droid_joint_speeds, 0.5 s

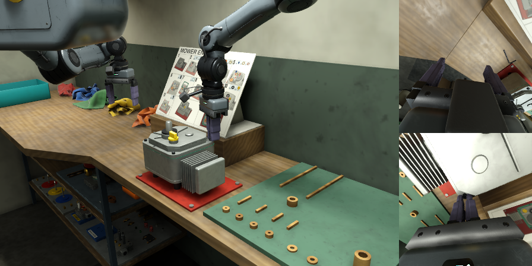R joints 80 34 -111 97 -64 -12 -164, 441 -180 145, 0 1 -100, 70 72 1, 9. L joints 41 -6 25 58 -79 -111 63, 590 229 193, 0 0 -100, 0 -100 0, 94. Torso joints 659. Base. Camera -512 -499 521, 88 34 -34, 34 -94 -4

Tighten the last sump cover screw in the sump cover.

[-0.15, 0.07, 0.21, 0.03, -0.13, -0.12, 1.58, 0.86, 0.00, 0.00, 0.00, 0.00, 0.00, 0.00, 0.00, 0.00, -0.001, 0.000, 0.000, 0.000]
